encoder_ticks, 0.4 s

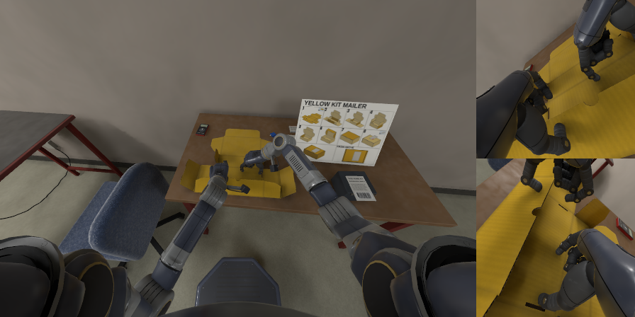R joints 21 43 -50 59 64 -72 -64, 540 -65 16, 0 0 -100, 19 98 0, 47, tips 14 5 124, 15 90 124, 6 44 75, -10 40 66, -21 39 59. L joints 19 2 -49 99 -29 -54 37, 492 60 44, 31 0 -95, -95 1 -31, 27, tips 17 -19 106, 16 -77 107, 6 -44 74, -10 -40 66, -21 -39 60. Torso joints 610. Base. Head 0 52. Camera 102 0 666, 62 0 -78, 0 -100 0
2286,2540,1476,2724,2780,1229,1321,47,14,5,124,15,90,124,6,44,75,-10,40,66,-21,39,59,2268,2068,1487,3179,1718,1438,2472,27,17,-19,106,16,-77,107,6,-44,74,-10,-40,66,-21,-39,60,610,0,0,2048,2047,2634

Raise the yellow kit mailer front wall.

2286,2532,1478,2706,2788,1235,1297,44,12,7,124,17,87,125,6,44,75,-10,40,66,-21,39,58,2284,2082,1501,3216,1880,1384,2283,25,16,-19,107,16,-74,108,6,-44,74,-10,-40,66,-21,-39,60,609,0,0,2048,2047,2634
